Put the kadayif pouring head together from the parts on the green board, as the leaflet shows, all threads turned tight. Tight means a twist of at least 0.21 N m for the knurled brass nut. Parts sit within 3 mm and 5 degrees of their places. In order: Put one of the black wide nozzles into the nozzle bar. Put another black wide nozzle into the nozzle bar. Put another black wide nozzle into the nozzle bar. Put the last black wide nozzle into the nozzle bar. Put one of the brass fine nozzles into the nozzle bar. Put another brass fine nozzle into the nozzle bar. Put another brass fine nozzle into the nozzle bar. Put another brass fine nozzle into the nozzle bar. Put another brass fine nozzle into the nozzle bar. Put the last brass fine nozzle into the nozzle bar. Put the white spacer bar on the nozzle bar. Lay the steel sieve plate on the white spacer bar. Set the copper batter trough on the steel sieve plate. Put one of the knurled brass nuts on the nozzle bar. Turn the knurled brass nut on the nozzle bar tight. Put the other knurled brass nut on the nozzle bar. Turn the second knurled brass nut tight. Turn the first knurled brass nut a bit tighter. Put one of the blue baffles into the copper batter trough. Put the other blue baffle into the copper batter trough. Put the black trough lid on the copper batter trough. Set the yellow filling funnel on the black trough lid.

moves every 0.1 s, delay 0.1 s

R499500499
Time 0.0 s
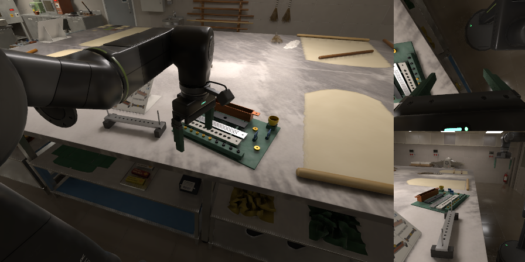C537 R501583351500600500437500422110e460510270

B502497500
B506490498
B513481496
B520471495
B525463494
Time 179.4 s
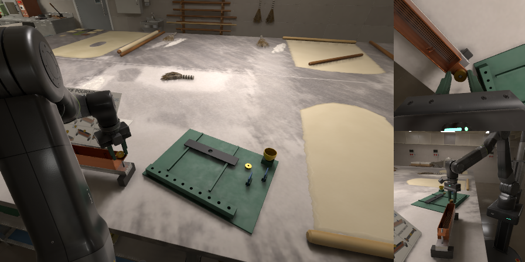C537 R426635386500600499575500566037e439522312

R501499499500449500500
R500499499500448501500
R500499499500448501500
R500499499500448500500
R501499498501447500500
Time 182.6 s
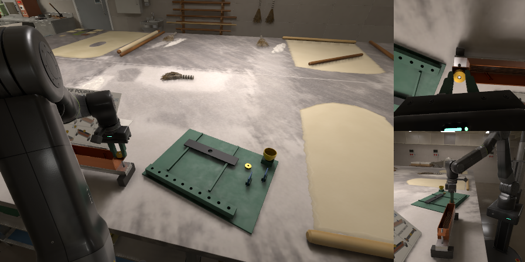C537 R426635386500600500401500513026e439522312

R500500498500549500500
R500500498500549500500
R500500498500549500500
R500500498500549500500
R500500498500549500500
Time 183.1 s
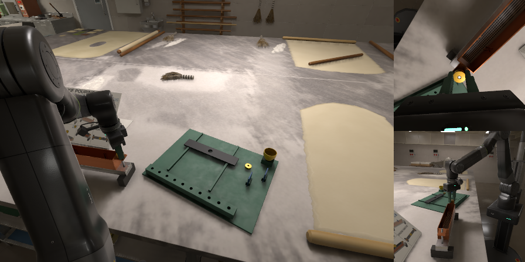C537 R426635386500600500450500587026e439522312

R500500498500549500500
R500500497500549500500
R500500497500549500500
R500500497500546500500
R500500497500529500500
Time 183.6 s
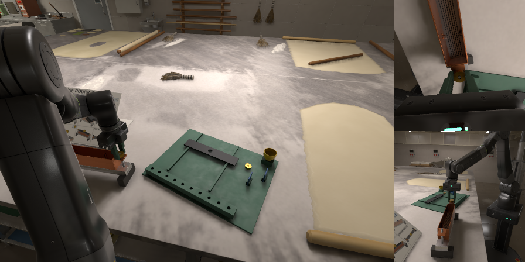C537 R426635386500600500538500592026e439522312

R500500497500511500500
hold
hold
R500499498
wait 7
R500499498500500500515
hold
hold
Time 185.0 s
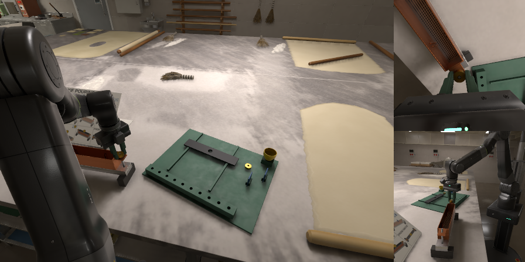C537 R426635387500600500561500579026e439522312

hold
hold
hold
hold
R500494499
R500487498
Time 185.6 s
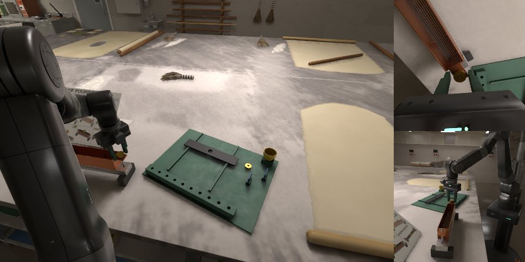C537 R426635387500600500561500579041e439522312

R506482498500498500500
R516482499500496500500
R530488501500490500500
R543496503500484500500
R551503504500480500500
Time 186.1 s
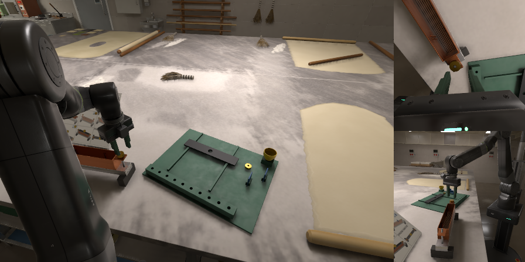C537 R433627387500600500555500584041e444520309

R554507504500478500500
R554509503500477499500
R554509503500477499500
R553509504501478500500
R553510504501478500500
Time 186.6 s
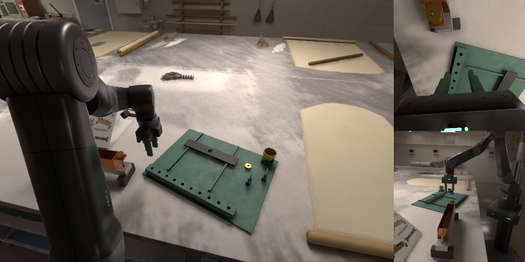C537 R461631389500600499517501599041e453521313

R553511504500477499500
R553511504500477499500
R552512504500478499500
R552512504500478499500
R552512503500477500500
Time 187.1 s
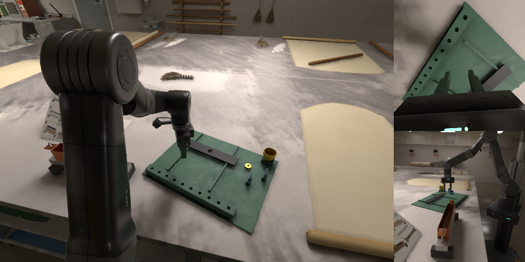C537 R490638392500600500476500597041e465525321

R552512503501477500500
R552513504501478499500
R552513504500478499500
R552513504500478499500
R552514504500477500500
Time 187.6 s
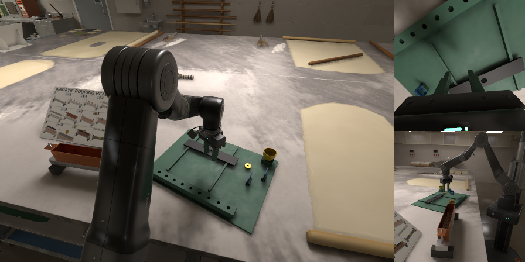C537 R519645394500600500438500578041e480533329

R551515504500477500500
R551515504500478499500
R550515504501479499500
R547515503501479500500
R537514502500483500500
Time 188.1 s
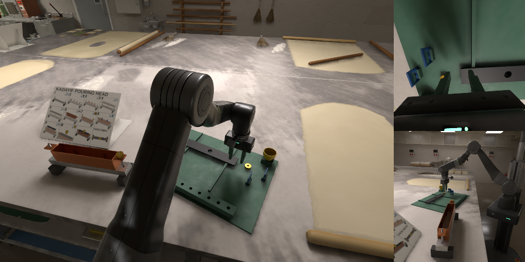C537 R547653397500600500411500546041e496545336

R524512501500488499500
R512507501501493499500
R504502500
R500499500500500499500
hold
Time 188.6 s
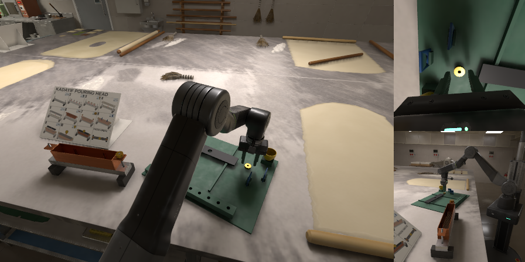C537 R559658398500600500404500528041e504553339

hold
R500504500
R500512500
R499516500
R499514500
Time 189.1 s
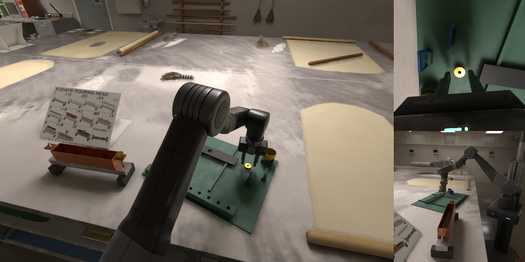C537 R559661398500600500404500528041e504554340

R499507500
hold
R499500499
R499500499500500500460
hold
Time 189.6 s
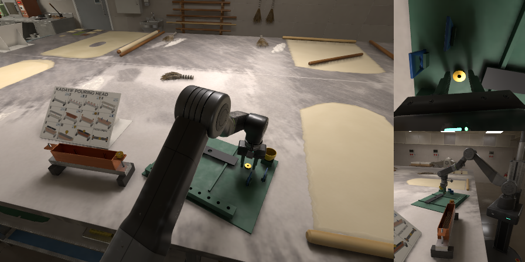C537 R559665398500600500404500528041e505556341

hold
hold
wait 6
R499499500
R498499501
hold
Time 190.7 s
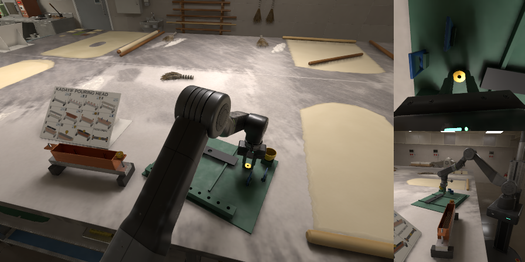C537 R559665398500600500404500528026e505556341

hold
hold
R499491499
R497481499500499500500
R486471499500491500500
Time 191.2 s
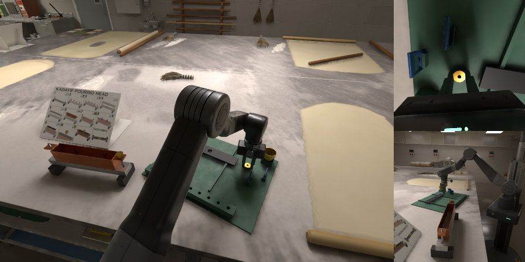C537 R558664398500600500404500528026e504556341

R474465500500482500500
R461467500500476500500
R453472500500473500500
R449477500500472500500
R447480500500471500500
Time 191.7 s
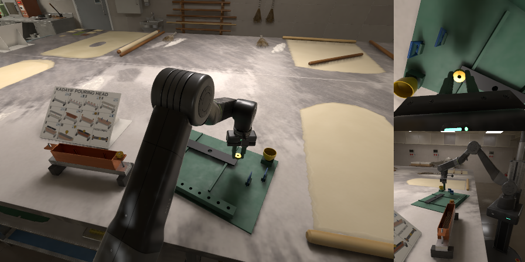C537 R543648399501600500400501495026e493543335

R446483500500471501500
R446484500499472501500
R446486500500472500500
R445487500500471500500
R445487500500471500500
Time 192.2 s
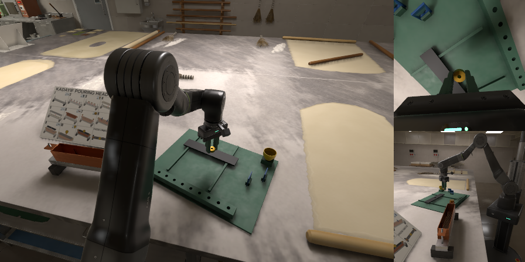C537 R514639399500600500417500444026e477532329

R446487500500472501500
R446489500500472501500
R445489500500472500500
R445490500500472500500
R445490500500472501500
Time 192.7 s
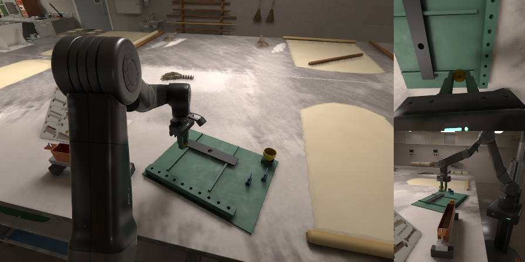C537 R485633400501600500458500409026e463526323

R445491499500471501500
R445491499500471500500
R445491500500472500500
R445491500500472501500
R445492500500472501500
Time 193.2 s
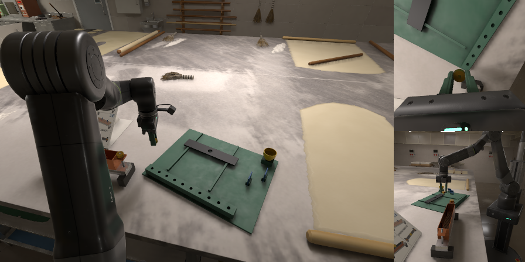C537 R455629400501600500511500401026e450524320

R445492499500472500500
R445493499500472500500
R445493500500471501500
R445493500500471501500
R445493499500472501500
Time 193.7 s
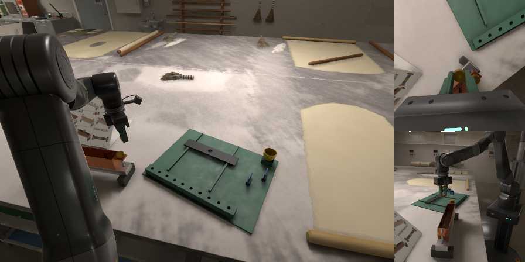C537 R425625401500600500560500420026e439526319

R445494499500472501500
R445494499500472500500
R445494499500472500500
R445494499500472501500
R445495500500471501500
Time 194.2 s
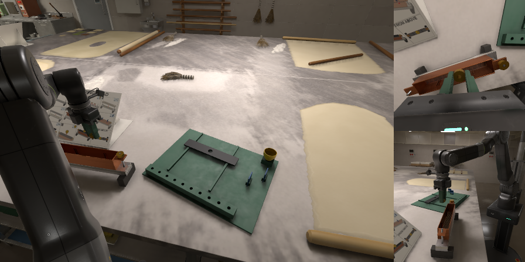C537 R395622401501600500593499462026e425531320

R445496500500471501500
R445497500501472501500
R445497499501472501500
R447497499500473500500
R452499500500476500500
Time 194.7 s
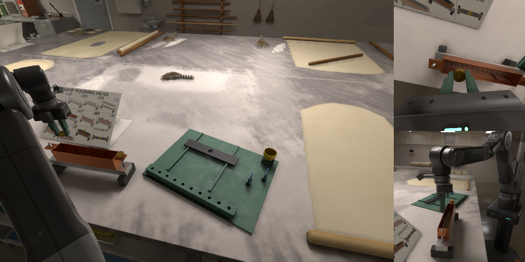C537 R365620402500600500599500516026e410540323

R464501500500481501500
R477502499500487501500
R490501499
hold
hold
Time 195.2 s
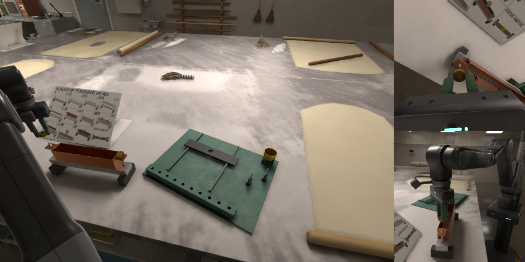C537 R348621402500600500590500545026e400550326

R501499499500500500500
hold
R501506499
R502519499
R502524499
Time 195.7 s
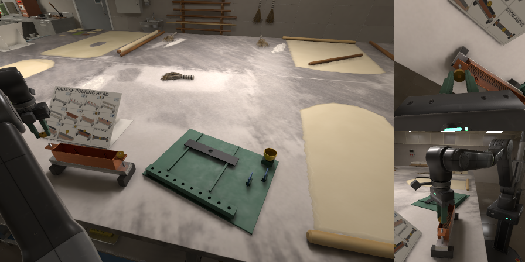C537 R348623402500600500590500545026e400550326

R501518499
R501509499
R501506499
R501504499
hold
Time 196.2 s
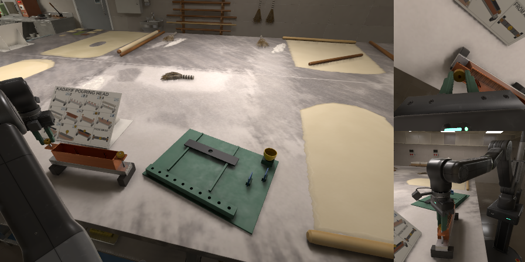C537 R348631402500600499590500544026e399552327

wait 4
R501499499
hold
hold
R501503499
R501506499500503500500
R501505499500522500500
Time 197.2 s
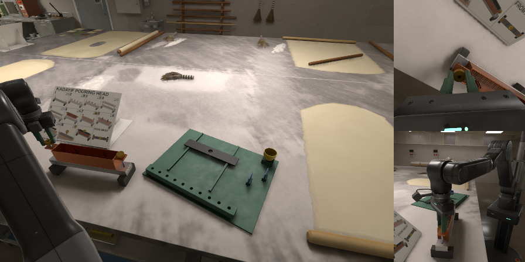C537 R349633402500600500590500544026e399552327

R501501499500542500500
R501500499500552500500
R502500499500554500500
R502500499500554500500
R502500499500554500500
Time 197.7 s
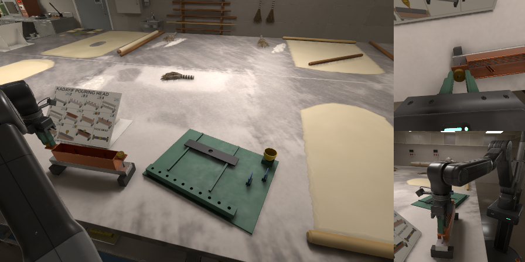C537 R349634402500600500593500464026e399552327

R502499499500554500500
R502499499500554500500
R502499499500554499500
R502499499500554499500
R502499499500554500500
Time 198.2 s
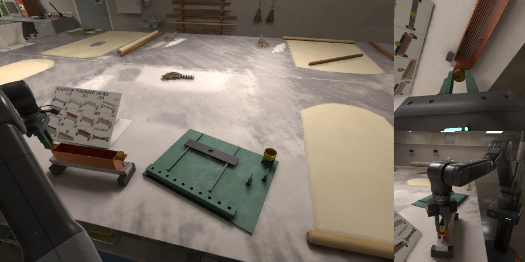C537 R349634402500600500519500402026e399552327

R502499499500554500500
R502499499500554500500
R502499499500554500500
R502499499500554500500
R502499498500554500500
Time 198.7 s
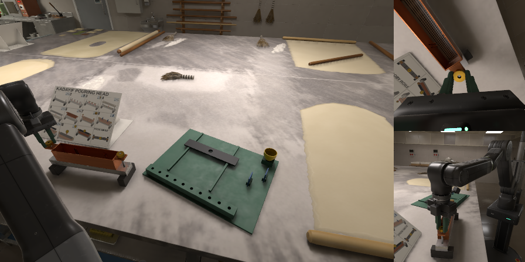C537 R349634402500600501427500431026e399552327

R502499498500554500500
R502499498499554500500
R502499498500554500500
R502499498500554500500
R502499498500554500500
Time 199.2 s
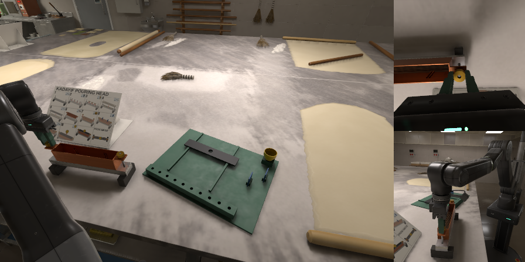C537 R349634402500600500403500525026e399552327

R502499498500554500500
R502499498500554500500
R502499499500554500500
R501499499500553500500
R501499499500554500500
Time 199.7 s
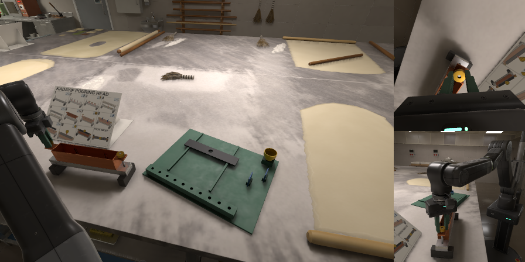C537 R349634402500600500470500595026e399552327

R501499499500554500500
R501499499500550500511
R501499499500531500500
R501499499500512500500
hold
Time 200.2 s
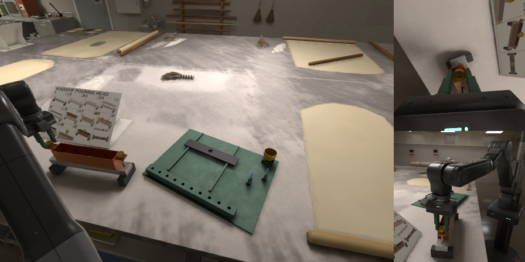C537 R349634402500600500546500589037e399552327

R501499499500496500500
R501499499500477500500
R501499499500458500500
R500499499500450501500
R500499499500448501500
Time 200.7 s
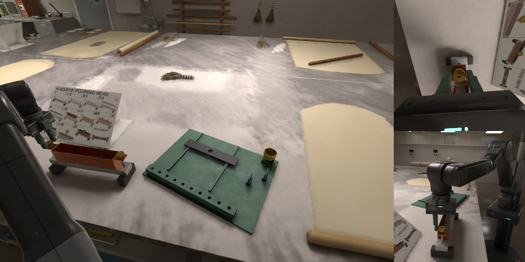C537 R349634402500600500506500600037e399552327

R501499499500447500500
R501499499500448500500
R500499499500448500500
R501499499500448500500
R501499499500448500500
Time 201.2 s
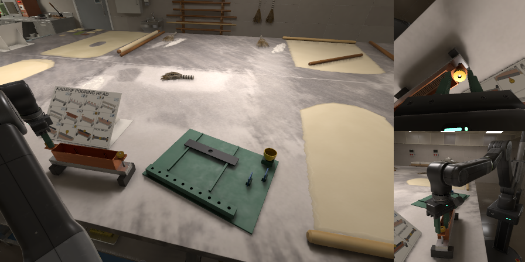C537 R349634402500600500421500561037e399552327

R501499499500447500500
R500499499500447500500
R500499499500448500500
R501499499500448500500
R501499499500448500500
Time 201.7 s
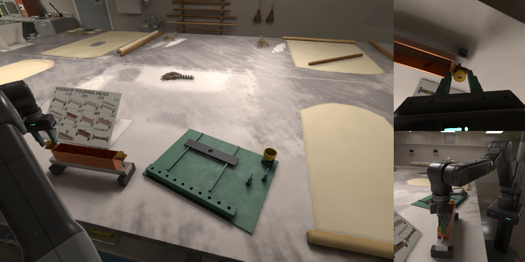C537 R349634402500600500405500468037e399552327

R501499499500448500500
R500499499500448500500
R500499499500447500500
R500500499500447500500
R501500499500448500500
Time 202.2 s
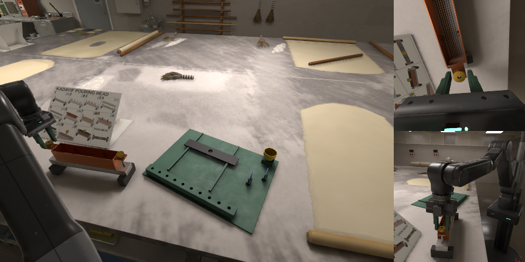C537 R349633402500600500474500403037e399552327

R501499499500448500500
R501498499500448501500
R501499499500448501500
R501499500500448500500
R500499500500447500500
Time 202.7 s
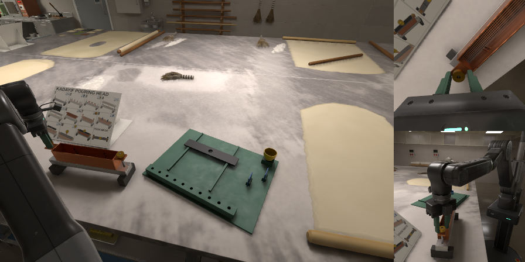C537 R349634402500600500566500425037e399552327

R500499499500447500500
R501500498501448500500
R501499499501448500500
R500499499500451500500
R500499499500470500500
